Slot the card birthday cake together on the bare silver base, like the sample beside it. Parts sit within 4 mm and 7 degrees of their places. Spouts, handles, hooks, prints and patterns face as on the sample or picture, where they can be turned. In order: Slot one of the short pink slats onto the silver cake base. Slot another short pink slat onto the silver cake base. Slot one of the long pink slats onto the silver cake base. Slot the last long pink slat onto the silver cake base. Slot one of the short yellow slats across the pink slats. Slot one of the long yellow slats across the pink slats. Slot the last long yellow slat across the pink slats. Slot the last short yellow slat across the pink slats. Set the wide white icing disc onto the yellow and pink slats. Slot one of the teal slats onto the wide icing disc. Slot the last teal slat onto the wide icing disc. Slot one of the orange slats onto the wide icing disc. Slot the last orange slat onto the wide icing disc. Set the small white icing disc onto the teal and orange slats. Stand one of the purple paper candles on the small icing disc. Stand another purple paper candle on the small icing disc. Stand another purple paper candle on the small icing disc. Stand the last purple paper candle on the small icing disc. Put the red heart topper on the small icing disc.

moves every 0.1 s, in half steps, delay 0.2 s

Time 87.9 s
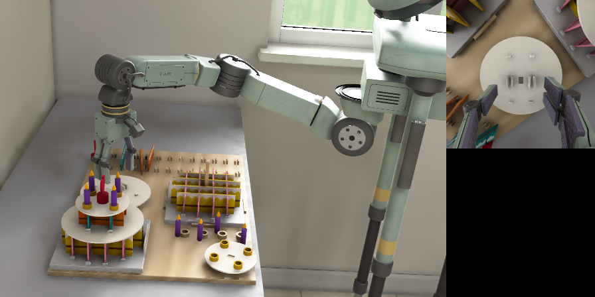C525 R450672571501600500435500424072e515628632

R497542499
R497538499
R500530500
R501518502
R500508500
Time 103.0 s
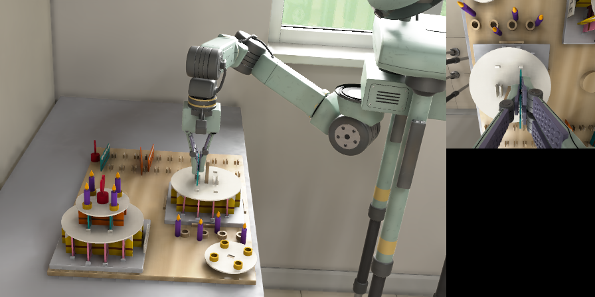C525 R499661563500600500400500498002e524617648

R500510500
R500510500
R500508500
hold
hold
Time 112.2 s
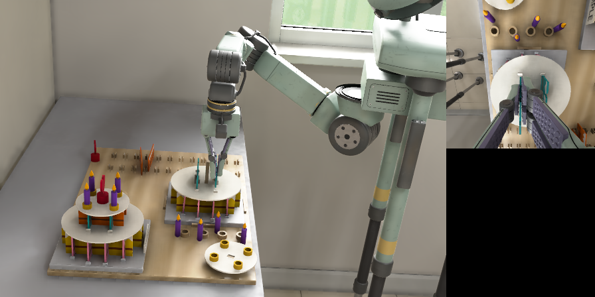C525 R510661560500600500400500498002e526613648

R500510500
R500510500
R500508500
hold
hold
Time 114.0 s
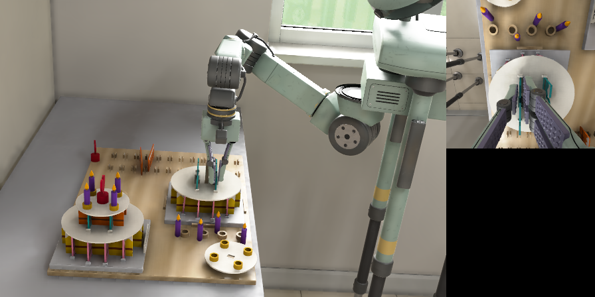C525 R510663560500600500400500498008e525615648

R492414513
R470436537500498500500
R446466561500496500510
R433498575500496500500
R433520575500494500500
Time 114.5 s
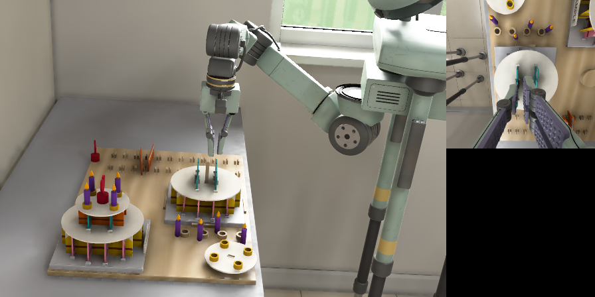C525 R505646566500600500400500497008e529610651

R435532575500494500500
R437536572500494500500
R435538573
R435540573503496501500
R439540572503494501500
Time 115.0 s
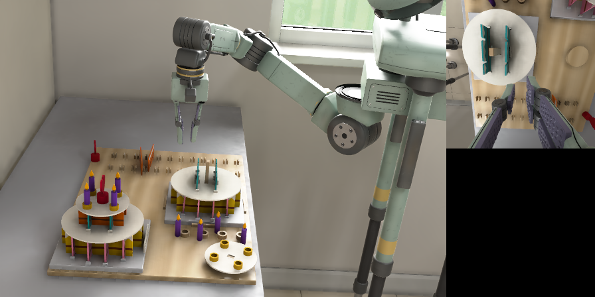C525 R487652586501600499400500491018e531620661

R439538572501494502500
R438538570501494502500e510512520
R438538570e511498513
R441534567500496500500e505504509
R448530560501496502500
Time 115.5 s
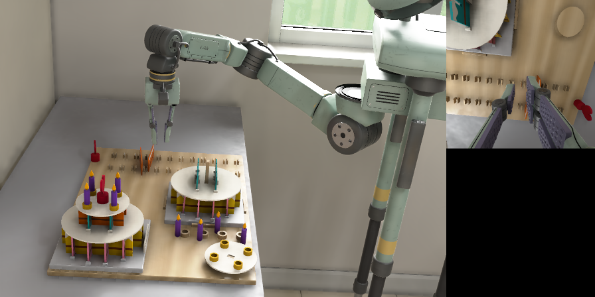C525 R470663605500600500401500487018e532625667

R461524544501496502500
R475516529
R487508512
hold
hold
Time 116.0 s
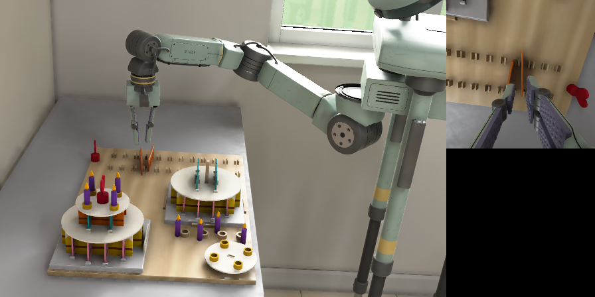C525 R459669618500600499401500484018e532628668

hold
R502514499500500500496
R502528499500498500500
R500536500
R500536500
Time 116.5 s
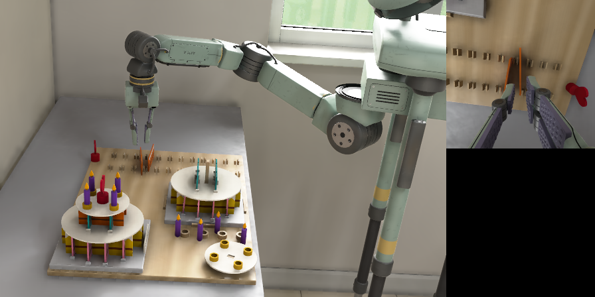C525 R459671618500600500401500484017e532629669

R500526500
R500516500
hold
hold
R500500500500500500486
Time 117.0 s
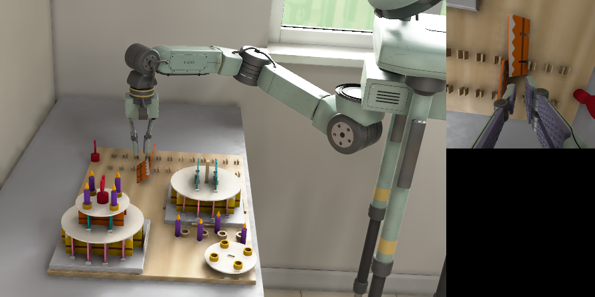C525 R459678618500600500401500483014e532632670

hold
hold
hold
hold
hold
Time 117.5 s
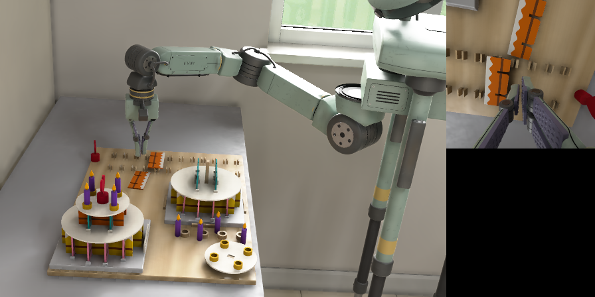C525 R459678618500600500401500483000e532632670

R508502500500504500540
R519502500500508500540
R523502501500510500540
R521502500500508500540
R521504500500508500539
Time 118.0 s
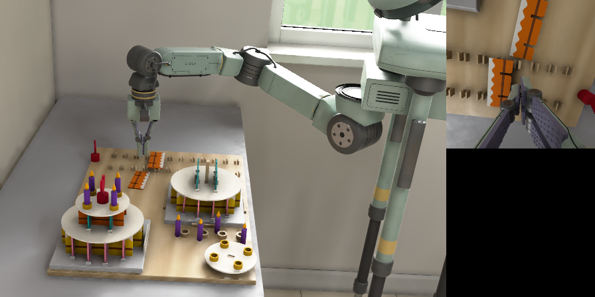C525 R462679618500600500401500487007e534632672

R521504500500508500500
R521504500500508500500
R521506500500508500500
R517510501500508500500
R515514502499506498500
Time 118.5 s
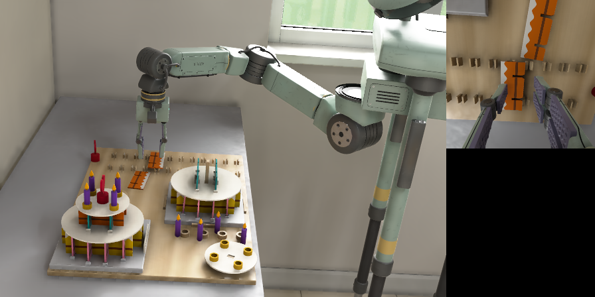C525 R468680618499600500400499494050e537632675

R509516501499504498500
R502514499
hold
hold
R500500500500500500488
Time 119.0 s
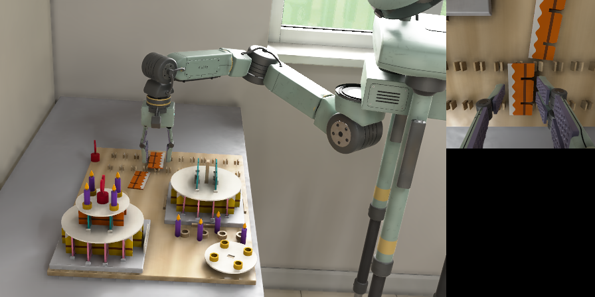C525 R470683618500600500400500499050e538633677

hold
hold
hold
hold
hold
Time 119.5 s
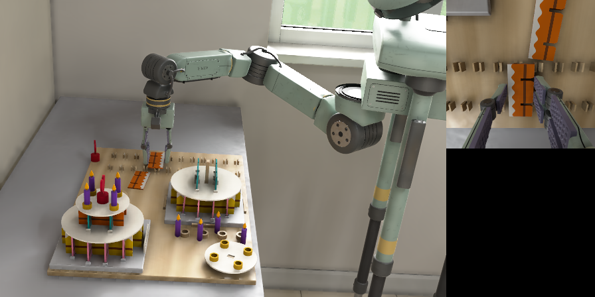C525 R470683618500600500400500499040e538633677

R500474500
R501446497
R507418487
R511406476500502500500
R520408456500506500500
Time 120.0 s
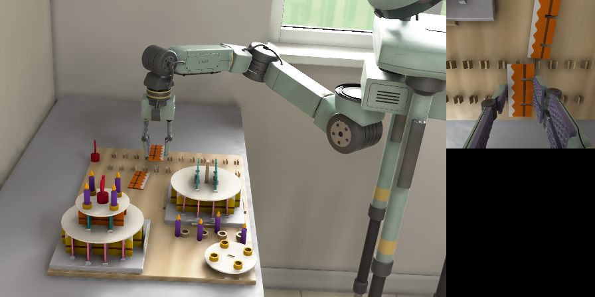C525 R471673617500600500400500499040e538628675

R531422438502508499500
R538442421502508499500
R543460409500510500500
R545480402498510501500
R547492402499510498500
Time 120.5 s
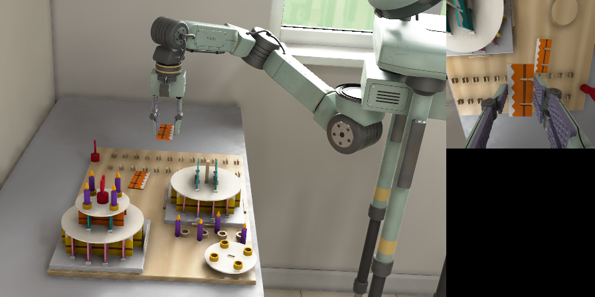C525 R479654599500600500400500506040e535616666

R548496399499512498500
R547498402500512500500
R549500401498510501500e468498445
R545500404498510501500e463512440
R545500402497510499500e469502434
